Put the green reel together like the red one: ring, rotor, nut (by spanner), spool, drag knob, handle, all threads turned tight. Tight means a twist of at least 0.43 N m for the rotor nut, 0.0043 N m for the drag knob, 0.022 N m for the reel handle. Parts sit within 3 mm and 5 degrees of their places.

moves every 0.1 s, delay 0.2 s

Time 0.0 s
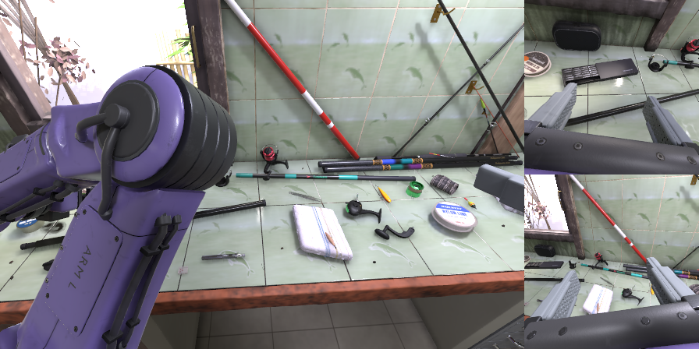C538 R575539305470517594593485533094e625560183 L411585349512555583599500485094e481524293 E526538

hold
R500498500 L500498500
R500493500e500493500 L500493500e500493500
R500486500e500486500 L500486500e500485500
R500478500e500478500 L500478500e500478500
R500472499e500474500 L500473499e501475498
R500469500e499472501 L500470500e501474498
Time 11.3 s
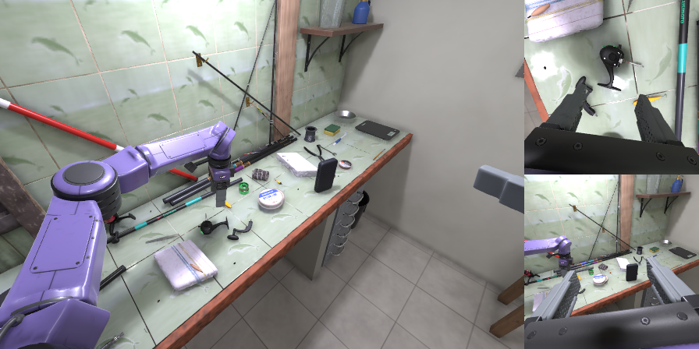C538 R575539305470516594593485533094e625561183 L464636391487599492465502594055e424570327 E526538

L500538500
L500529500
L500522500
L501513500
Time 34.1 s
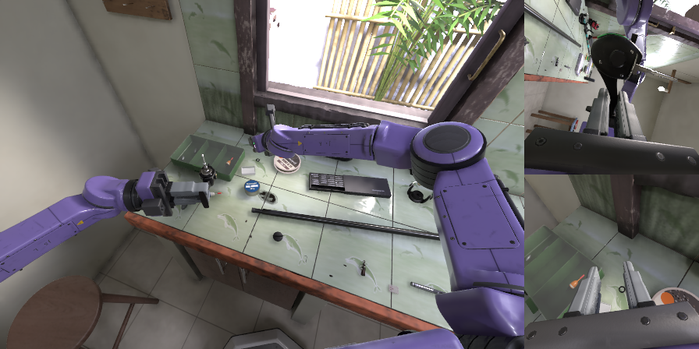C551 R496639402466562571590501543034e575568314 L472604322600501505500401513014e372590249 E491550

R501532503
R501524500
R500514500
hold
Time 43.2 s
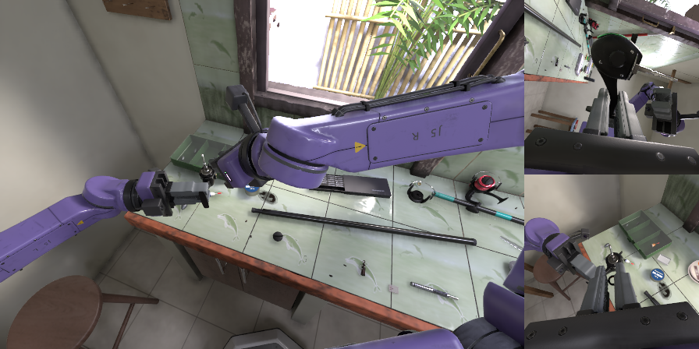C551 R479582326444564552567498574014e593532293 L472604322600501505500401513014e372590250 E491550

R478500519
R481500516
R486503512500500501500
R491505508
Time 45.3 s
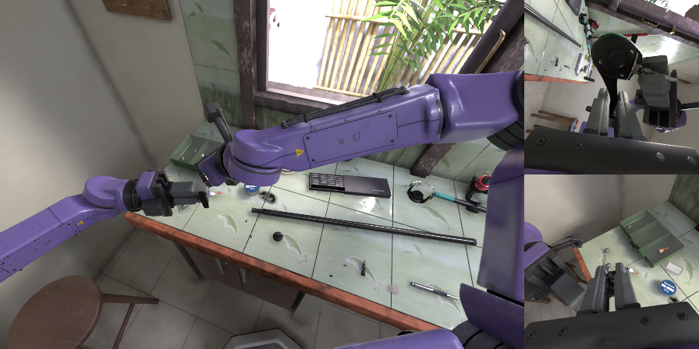C551 R468597336444565551567499574014e579537303 L472604322600501505500401513014e372590249 E491550

R500506499
R500506499
hold
hold
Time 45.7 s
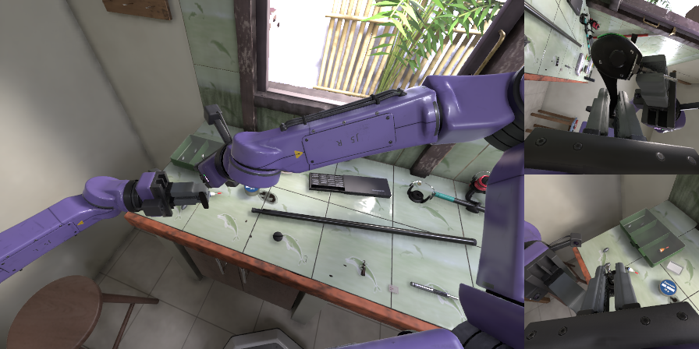C551 R468598336443564552567499575013e579537304 L472604322600501505500401514014e372590249 E491550

hold
R501506499
R501508499
R501510499
R500510499
R500510499499501499500
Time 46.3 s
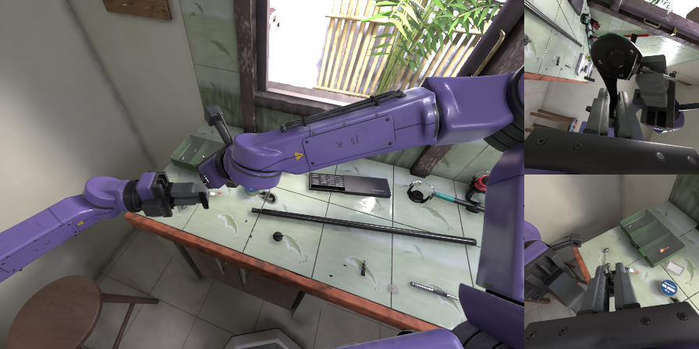C551 R468598336443564552567499575013e579538304 L472604322600501505501401515014e372590249 E491550

hold
hold
hold
R501509499
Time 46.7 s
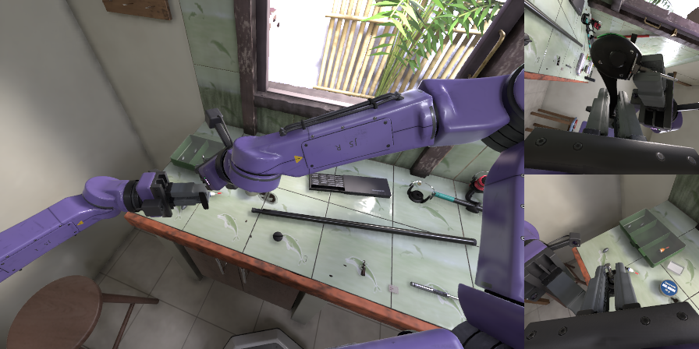C551 R468599336443564552567499574014e579538304 L472605322600502505501401515014e372590249 E491550

R501510499
R501512499
R500513499
hold
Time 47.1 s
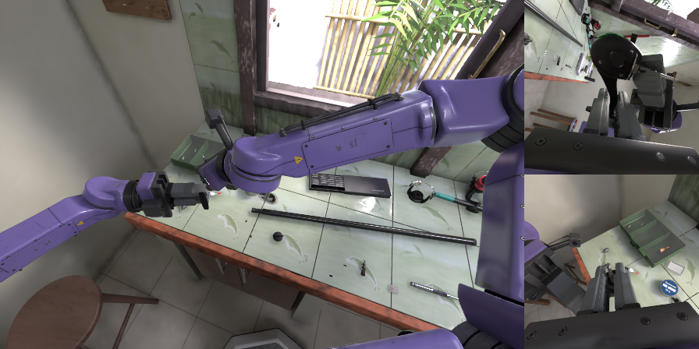C551 R468599336443563552567499574013e579538304 L472605322600502505501401515014e372590249 E491550

hold
R501511499
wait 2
R501507499
R501503499
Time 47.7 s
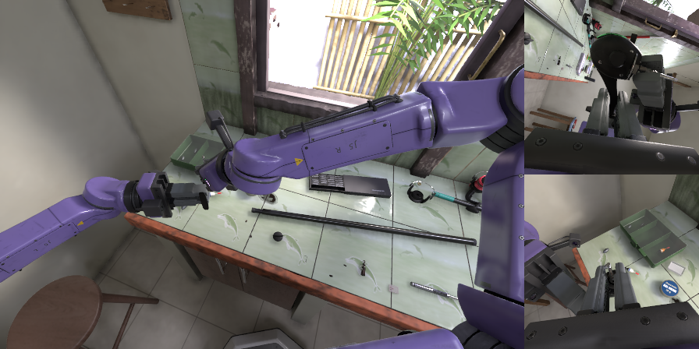C551 R468600336443563553567499574013e579539304 L472605322600502505501401516014e372590249 E491550

R500499499
R500498499
R500499499
hold
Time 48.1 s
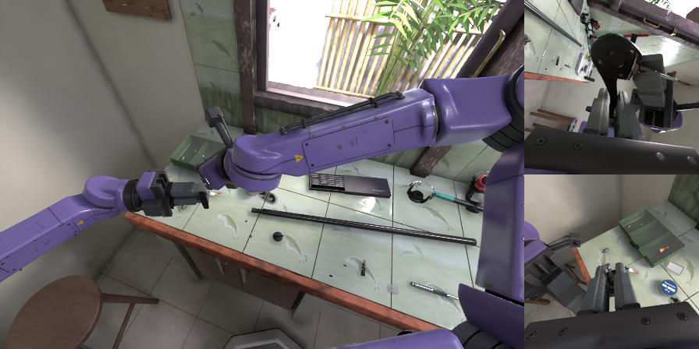C551 R468598336444564552567499574013e579538304 L472604322600501505500401514014e372590249 E491550

hold
R500500499500499500517
R500497499
R500496500500500500500
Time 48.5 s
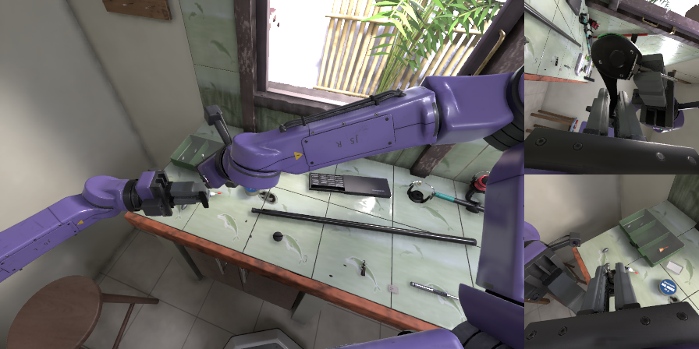C551 R468598336444564552567499574019e579537304 L472604322600501505500401513014e372590249 E491550

R500497500
hold
hold
R507487494499500500500
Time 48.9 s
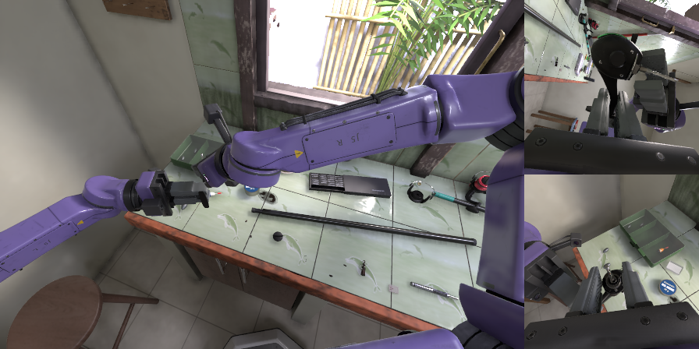C551 R468597336444564552567499574030e579537303 L472603322600501505500401513014e372590250 E491550

R516475488498501500500
R529465484494505501500
R540467484488509502500
R551478490485512503500
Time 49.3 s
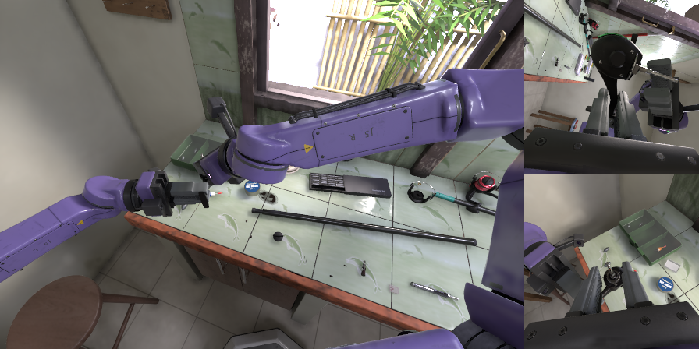C551 R472592334444565551568500574030e582535301 L472604322600501505500401513014e373590249 E491550

R558493498484513502500
R561507506484514502500
R561514511484514502500
R560519512484515501500
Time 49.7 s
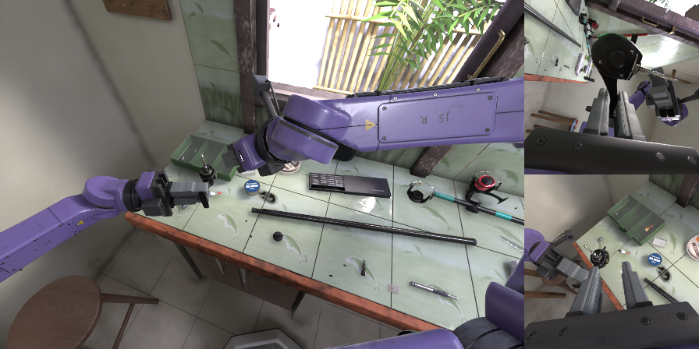C551 R490585331449572547577515562030e598536293 L472604322600501505500401513014e372590250 E491550

R560521512484515501540
R560521512485516500540
R561521513485516500540
R561521513486516500500
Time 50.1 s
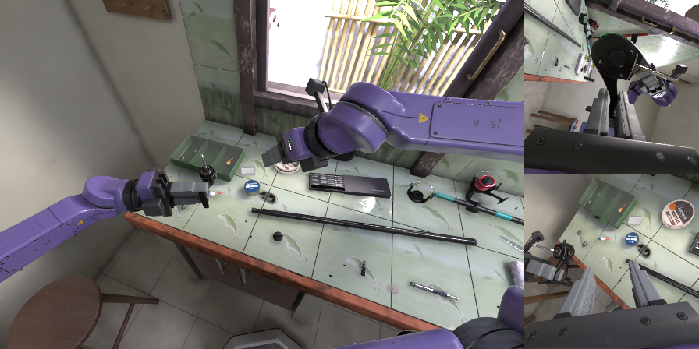C551 R512591335455579541586527543064e613545285 L472604322600501505500401513014e372590249 E491550

R560521513486516500500
R560521513486517499500
R560521513487517499500
R561521513487517499500
